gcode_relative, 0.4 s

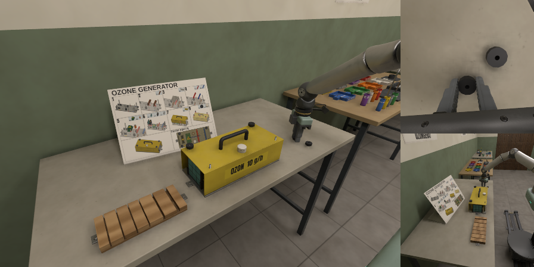R 586 -323 15, 0 0 -100, -84 54 0, 26. Base. Camera 129 468 511, 74 -44 -51, -52 -85 -1

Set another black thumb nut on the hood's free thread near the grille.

G91 G1 X-6.0 Y26.7 Z40.3 A0.0 B0.0 C10.7 S15.9
